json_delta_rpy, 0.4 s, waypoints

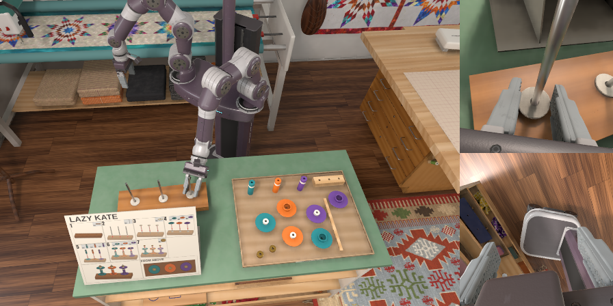R 205 -419 1030, 0 0 -100, -93 -38 0, 94. L 534 167 917, 79 19 -58, 24 -97 1, 36. Base. Camera 993 588 2021, -53 -28 -80, -50 87 2

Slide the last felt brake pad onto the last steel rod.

{"right": {"position": {"x": -0.5, "y": 0.2, "z": 0.1}}, "left": {"position": {"x": 0.5, "y": 0.0, "z": -10.3}, "rotation": {"roll": 0.1, "pitch": 0.2, "yaw": 0.7}, "grip": 0.01}, "base": {"forward": 0.1, "left": 0.2, "turn_left": 0.0}}
